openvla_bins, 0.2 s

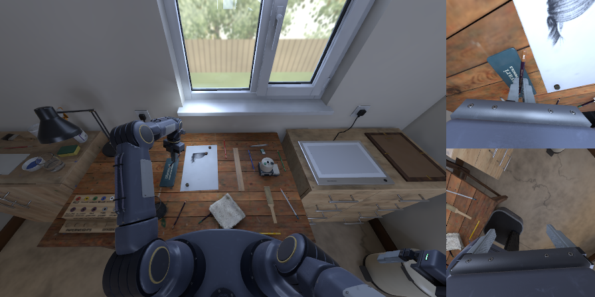R 469 332 370, 0 64 77, 64 59 -49, 110. L -285 64 867, -15 84 52, 90 34 -29, 7. Base. Head 0 50. Camera 780, 0 -64 -77

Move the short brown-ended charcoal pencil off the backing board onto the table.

128 128 128 128 128 128 255 88 131 128 128 131 131 14 128 128 128 128 128
